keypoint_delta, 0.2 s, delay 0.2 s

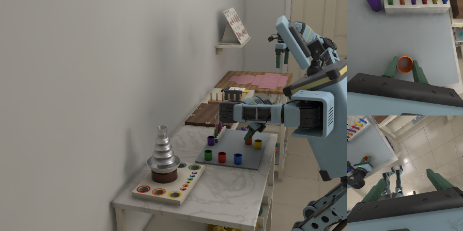R 591 480 2138, 0 100 -1, 58 1 81, 110. L 371 826 1922, -39 87 31, 63 0 78, 38. Base. Camera 1676, -1 34 94, 100 4 0

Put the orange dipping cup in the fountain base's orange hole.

L475462469496499495503499501 B500500500
